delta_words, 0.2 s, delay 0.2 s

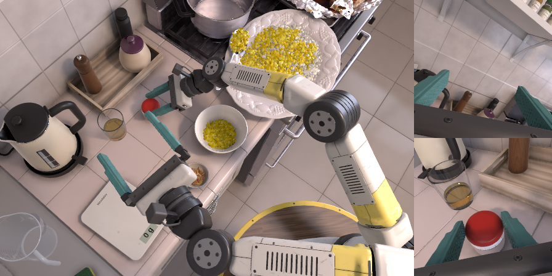R -142 996 539, -80 59 -11, -13 0 99, 60. L -126 611 256, -61 7 79, 74 -31 60, 110. Camera 1977, 4 92 39, 100 -4 0

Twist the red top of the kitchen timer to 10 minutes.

R right 1 down 14 near 1 cw 17 tipright 1 close 10 L right 0
